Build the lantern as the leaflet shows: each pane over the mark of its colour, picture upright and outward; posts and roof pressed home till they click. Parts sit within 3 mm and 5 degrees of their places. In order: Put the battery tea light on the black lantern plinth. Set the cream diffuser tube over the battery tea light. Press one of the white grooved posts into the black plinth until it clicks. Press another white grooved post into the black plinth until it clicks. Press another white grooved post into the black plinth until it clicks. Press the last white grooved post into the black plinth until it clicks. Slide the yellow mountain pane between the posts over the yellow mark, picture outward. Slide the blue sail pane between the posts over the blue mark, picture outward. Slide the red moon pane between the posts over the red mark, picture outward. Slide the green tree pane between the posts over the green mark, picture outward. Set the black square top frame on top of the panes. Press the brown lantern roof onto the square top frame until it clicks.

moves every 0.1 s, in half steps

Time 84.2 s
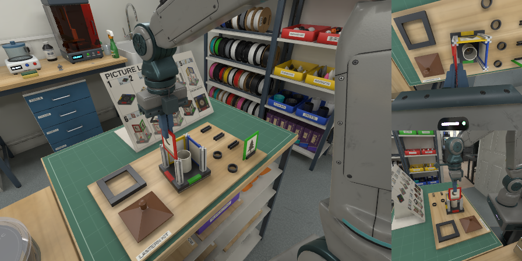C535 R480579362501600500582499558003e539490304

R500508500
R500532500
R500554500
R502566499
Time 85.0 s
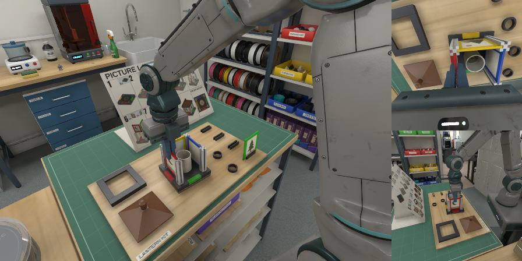C535 R480598362501600500582499558003e537494312

R500512500
hold
hold
R502500499500500500516
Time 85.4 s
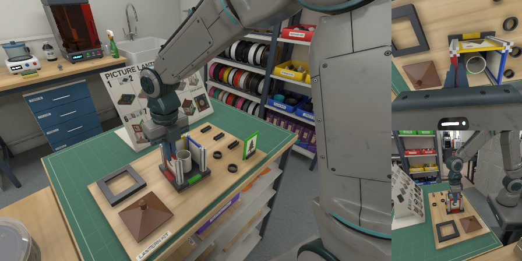C535 R480599362501600500582499558005e536494313

hold
hold
hold
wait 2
R500472500
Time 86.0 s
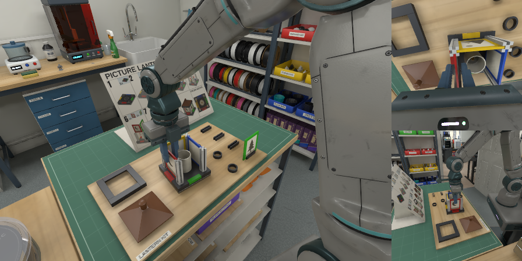C535 R480599362501600500582499558019e536494312

R501444502500502500500
R513422506501510502500
R532420512500520500500
R559440521500538500500
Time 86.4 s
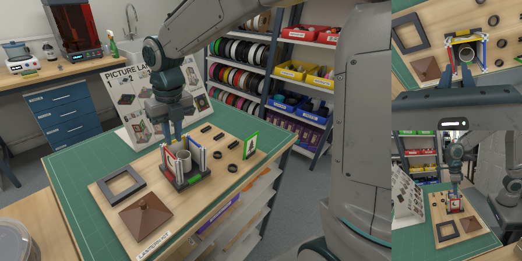C535 R485583363500600501587499549019e540491305

R581470530500552500505
R591494535500560500500
R594508536500560500500
R593514534500560500500
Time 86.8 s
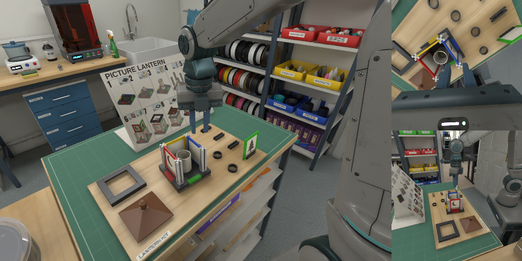C535 R504582370500600501600500507024e544489300

R595516533500560500500
R595514533500562500500
R594514536500562500500
R594516536500560500500
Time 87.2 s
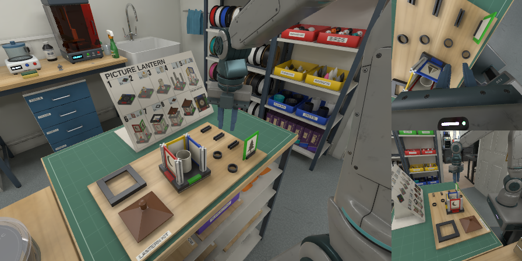C535 R524585378499600500593501463024e548489301

R593518534500560500500
R591524533500558500500
R586532531501554497500
R559540523501538497500
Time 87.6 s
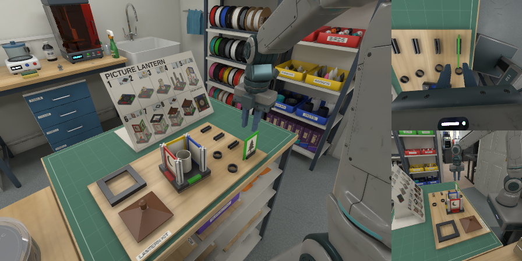C535 R543591385500600501570500429024e550491306

R532542512500520500500
R512528504500508500500
hold
hold
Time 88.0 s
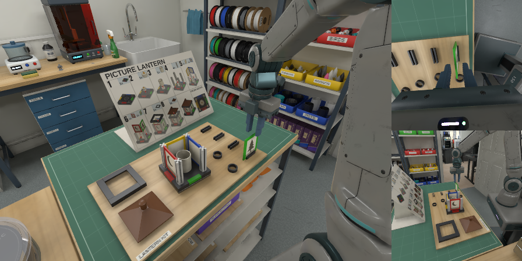C535 R545595386500600501566500425024e551492310

hold
R498516501
R498532501
R498538501
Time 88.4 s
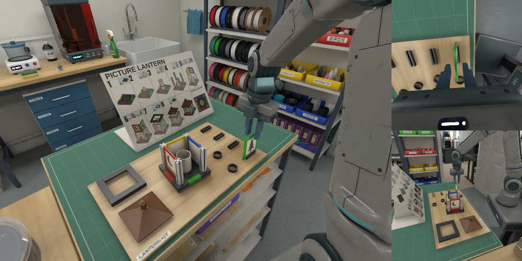C535 R545600386500600501566500425024e551492312

R500532500
R499522498
R500512500
R500504500
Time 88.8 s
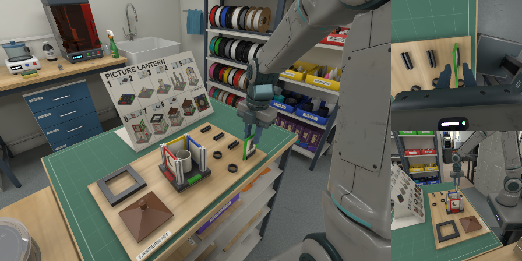C535 R545604386500600501566500425024e551493315

hold
R500500500
hold
R500500500500500500476
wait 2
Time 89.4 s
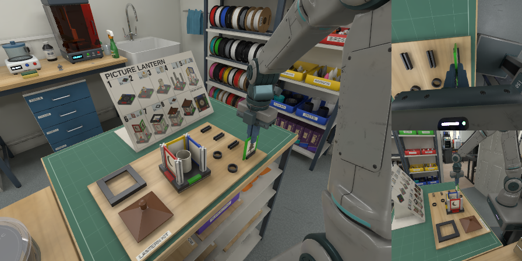C535 R545604386500600501566500425003e551493315

hold
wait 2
R498472501
R496444499
R482422492
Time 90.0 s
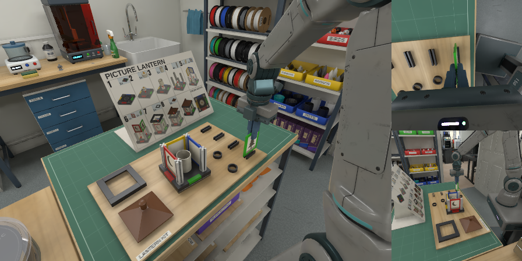C535 R545598386500600501566500425003e551492312

R468416482500502500500
R450420474500504500500
R436432466500504500500
R426446461500504500500
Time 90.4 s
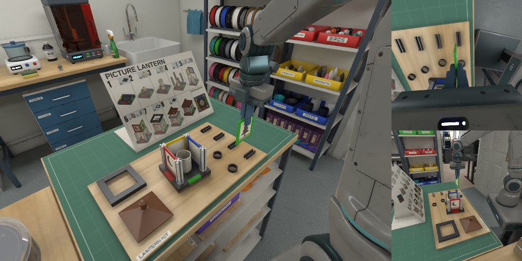C535 R535582380500600501565501424003e549489300

R420454457498506501500
R417464454498506501500
R415470454498506501500
R413474453500504500500
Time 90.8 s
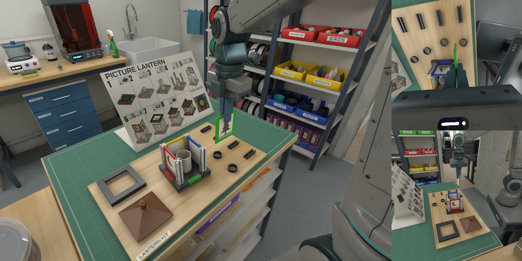C535 R517574371500600501561501421003e547488292

R413478453500504500500
R413486453500506500500
R418496455499506503500
R439516467
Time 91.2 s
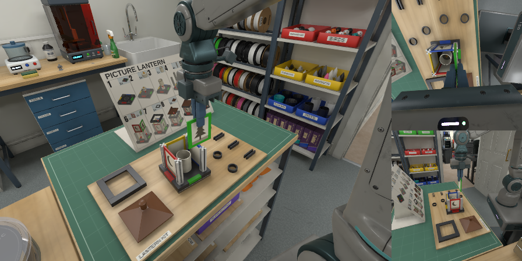C535 R501571362501600501559501419003e546487290

R468532482
R487526494500502500500
hold
R499500498500500500500
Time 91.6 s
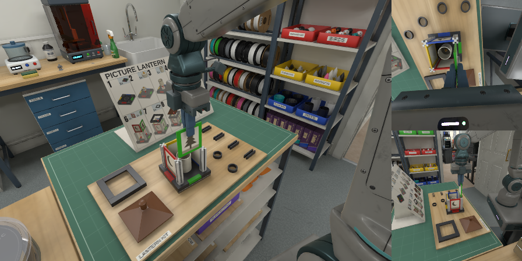C535 R495575358500600501557501418003e544488291

hold
hold
R503502501
R503506503
R503510501
